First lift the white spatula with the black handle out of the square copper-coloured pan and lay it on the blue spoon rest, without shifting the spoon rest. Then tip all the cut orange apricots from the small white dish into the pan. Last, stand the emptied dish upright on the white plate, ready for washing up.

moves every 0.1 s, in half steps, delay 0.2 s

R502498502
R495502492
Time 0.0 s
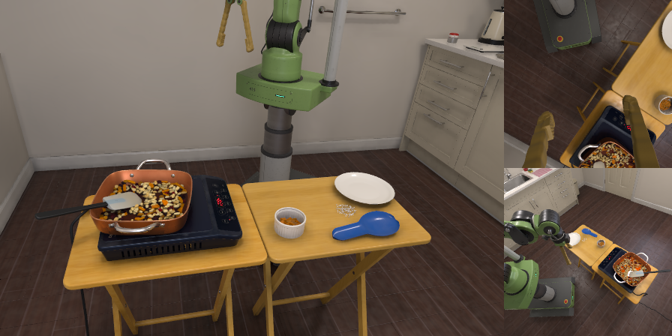C530 R492562546500600499585499448096e544442670

R486508475500498500496
R471518452500490502500
R456526433500478504497
R447532418500462506500
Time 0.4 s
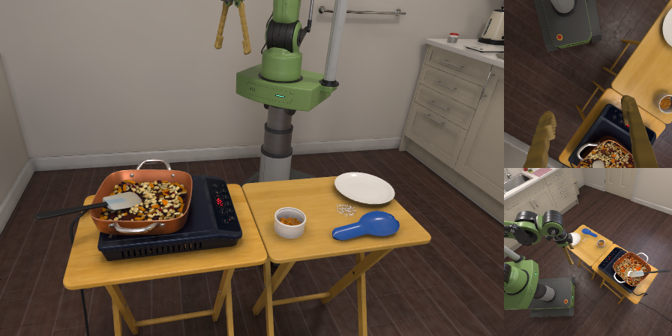C530 R489563543500600499586499449092e542442666

R444534412499446510500
R446532412499436512500
R445532414501430512495
R442534412501428512500
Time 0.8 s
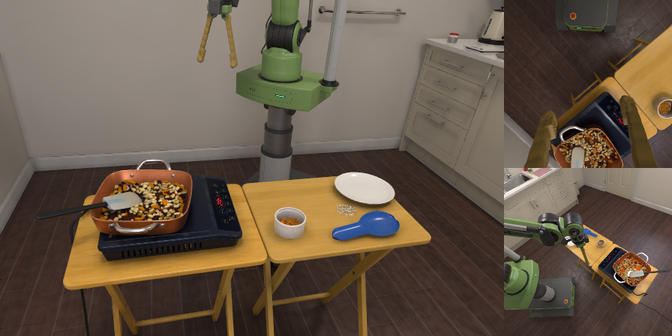C530 R478571525496600499597504478090e534443647

R444534412503430514496
R443532414505428514500
R446534412507428514500
R444534412507428514500
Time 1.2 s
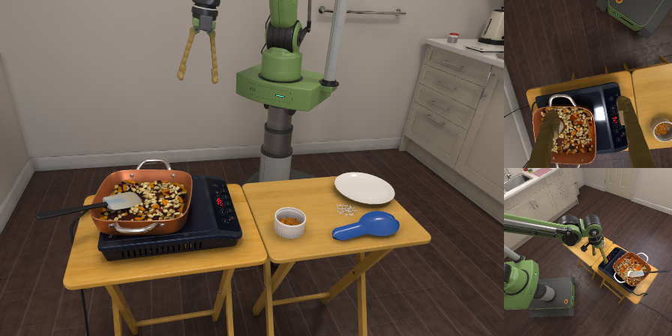C530 R466578506488599497595513530081e526448628

R446532412509428515495
R444532412511428515500
R444534412513428517496
R444534412513430517500
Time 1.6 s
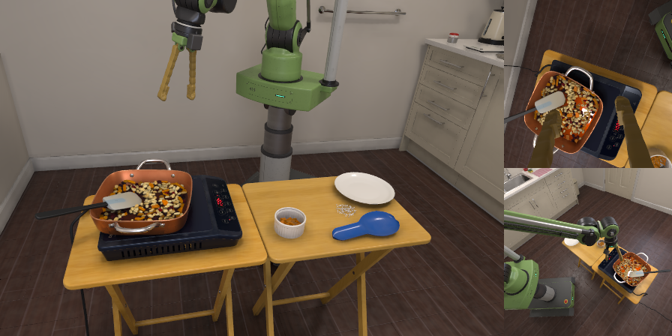C530 R454586487480598495565517574076e519456610

R444532412515430517500
R444532412517428517500
R446532412517430517495
R446532412519430517500
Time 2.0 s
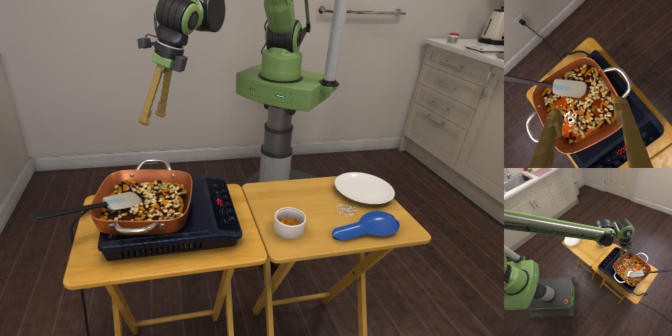C530 R441594468471596494518511598073e512468593

R446534412521430517496
R443536414521430517500
R443540418523432518500
R443542420523438518500
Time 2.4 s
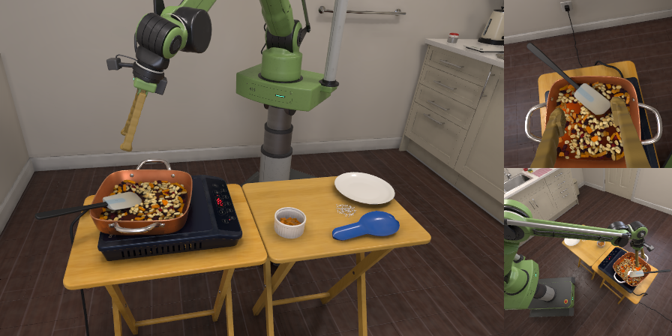C530 R429602449464593492466495594065e506483578

R443546422519446515496
R444548430513458513500
R452542441507474508500
R467530458504488504500
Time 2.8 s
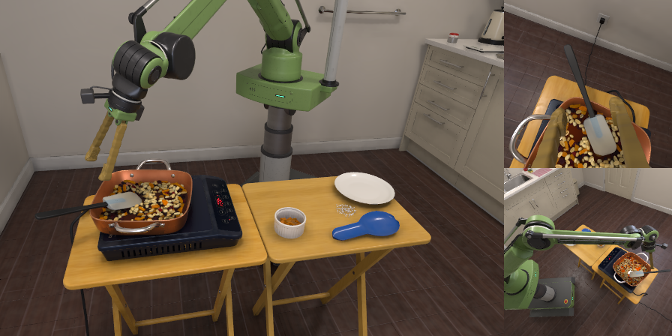C530 R417612432458590490432476570061e500503565

R479518477500496502500
R491506491498498502500
hold
hold
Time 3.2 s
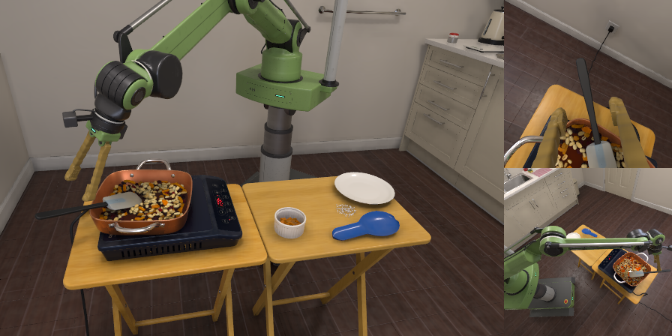C530 R410618424456589489427472563061e496519558

hold
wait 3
R500494500
hold
hold
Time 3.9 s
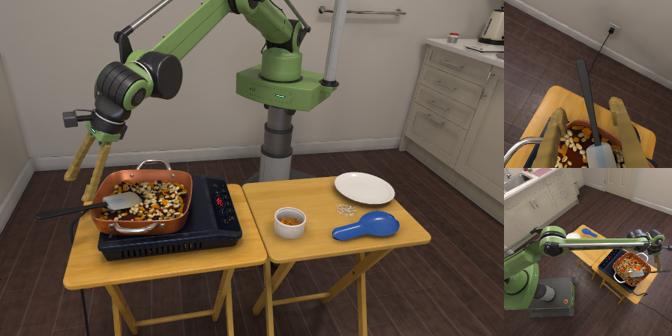C530 R410618424456589488427472563061e496519558

hold
R494510498500500500495
R484528497500500500487
R474546494
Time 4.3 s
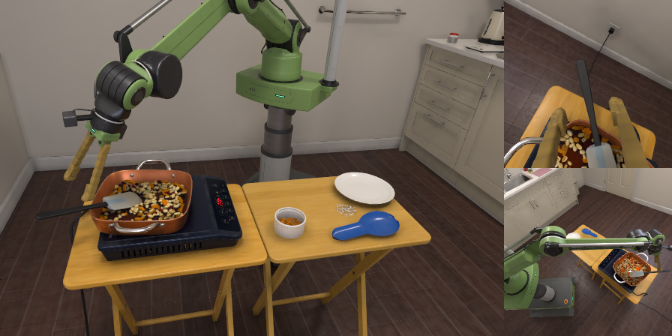C530 R410618424456589488427472563061e496519558

R472554492500500500479
R474554492
R476548494500500500489
R482532497
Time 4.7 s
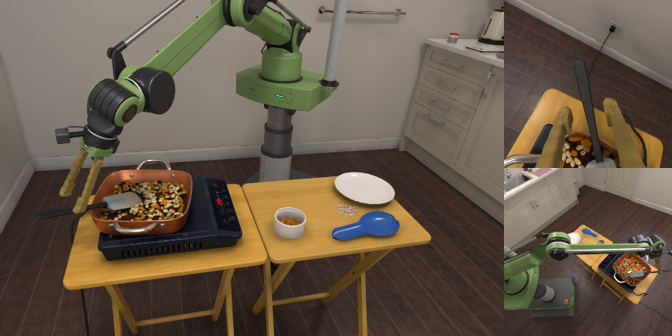C530 R405629422456589489427472563041e493528556

R488520497
R494508498
hold
hold
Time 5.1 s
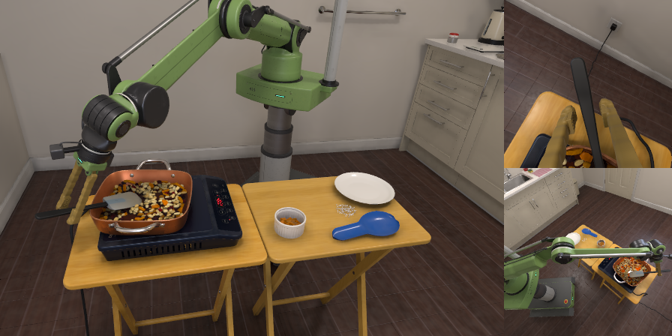C530 R401636422456589489427472563034e490536554

R500498500500500500466
hold
hold
hold
hold
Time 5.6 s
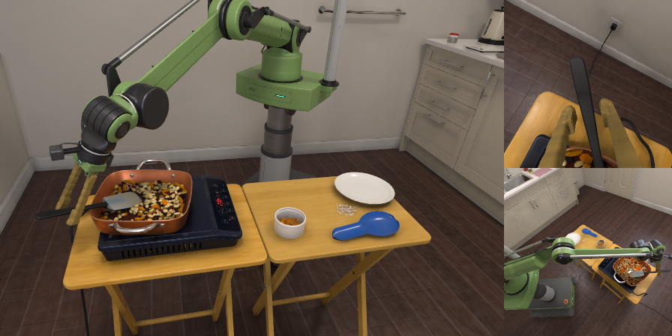C530 R401636422456589489427472563032e490537554

hold
hold
hold
hold
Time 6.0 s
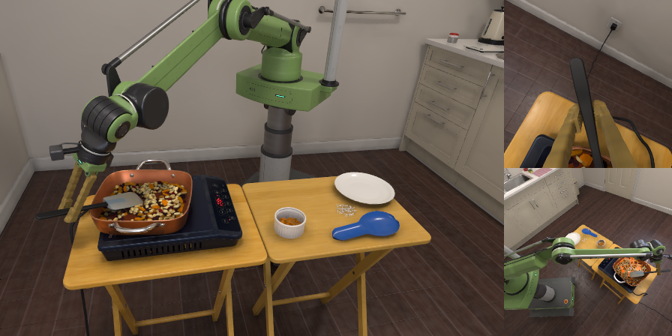C530 R401636422456589489427472563013e490537554

hold
hold
hold
hold
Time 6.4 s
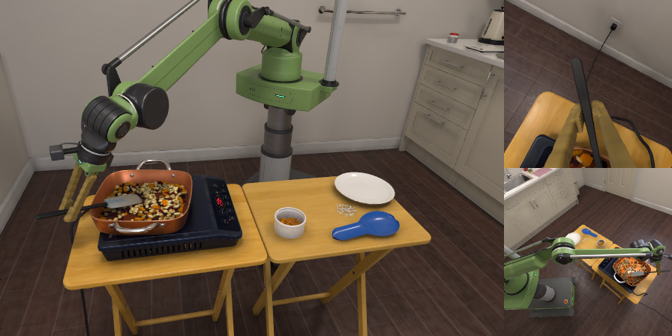C530 R401636422456589489427472563008e490537554

hold
hold
hold
hold
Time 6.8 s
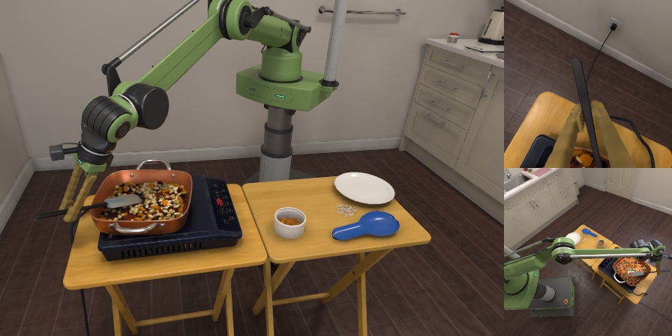C530 R401636422456589489427472563007e490537554

hold
hold
hold
hold
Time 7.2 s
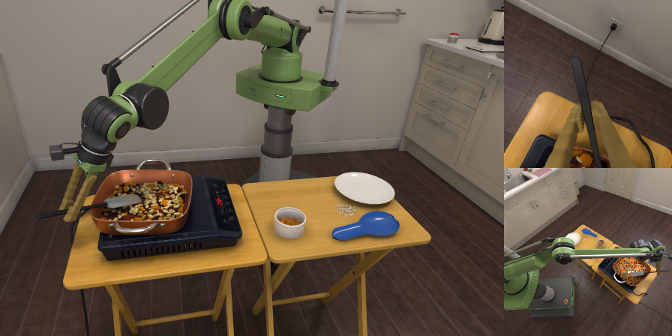C530 R401636422456589489427472563007e490537554

hold
hold
hold
hold
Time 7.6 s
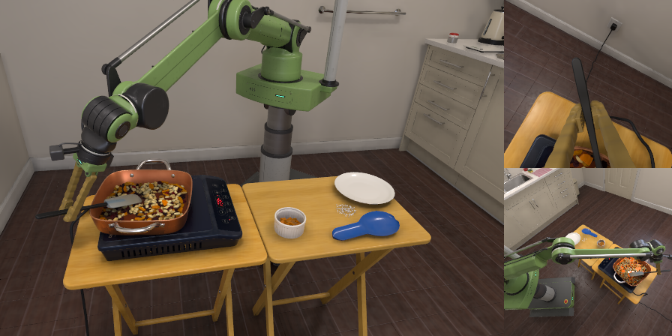C530 R401636422456589489427472563007e490537554

hold
hold
hold
hold
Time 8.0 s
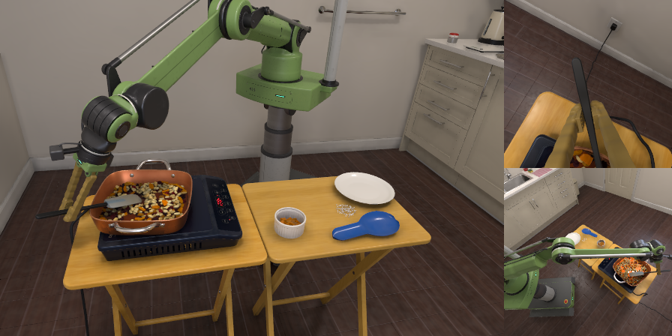C530 R401636422456589489427472563007e490537554

hold
hold
hold
hold
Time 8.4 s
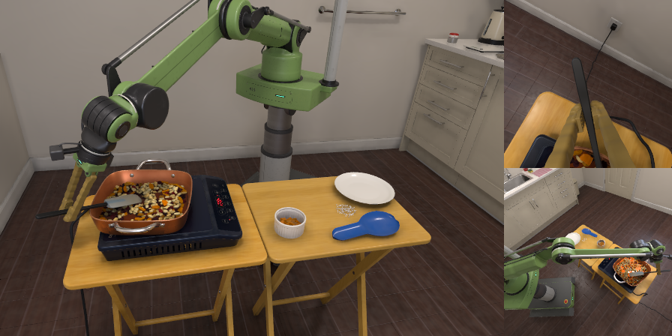C530 R401636422456589489427472563007e490537554

hold
hold
hold
hold
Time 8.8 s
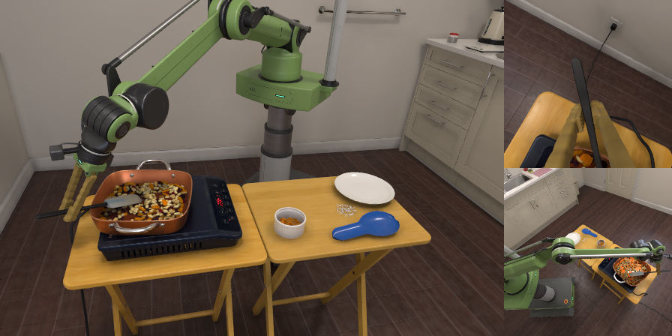C530 R401636422456589489427472563007e490537554

hold
hold
hold
hold
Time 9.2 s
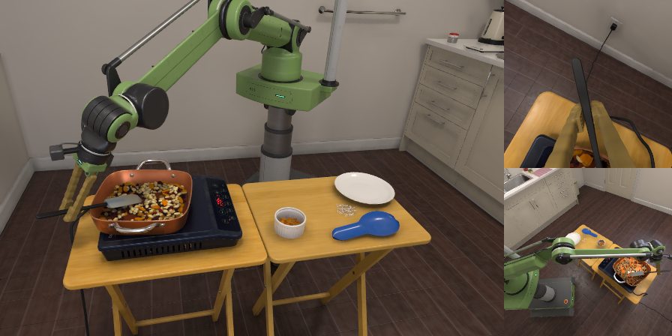C530 R401636422456589489427472563007e490537554

hold
R510480501
R524460506500500496500
R545440511503500488500
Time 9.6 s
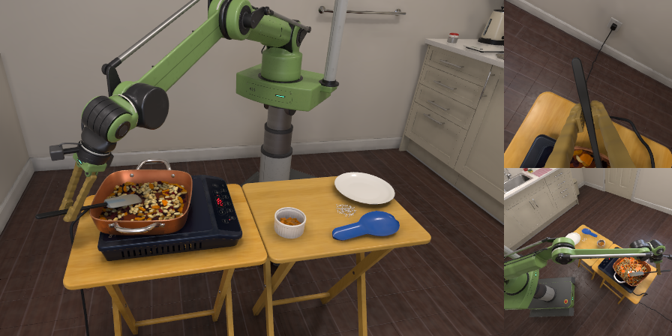C530 R401636422456589489427472563007e490537554

R565438514505500480500
R591450516508502476500
R605470517508506474500
R611488517508510474500
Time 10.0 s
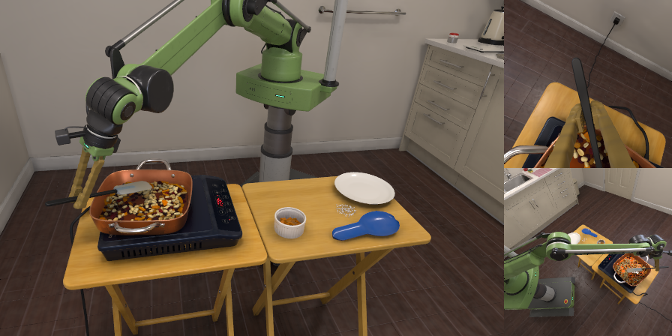C530 R410626424463592490425477562007e493526556

R613496517508510472500
R615498517506510474500
R613500517505510478500
R613498519503512484500
